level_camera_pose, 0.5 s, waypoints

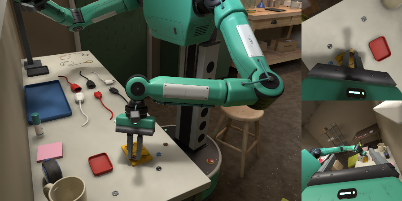R -355 99 892, 74 7 -67, -65 31 -69, 110. L -48 496 561, -6 95 -31, -98 0 18, 15. Camera 527, 0 48 88, 100 -1 0
R411525473574507433435531431110 L488624390494595469402500518015

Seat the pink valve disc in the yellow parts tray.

L488626390495595469401500517012
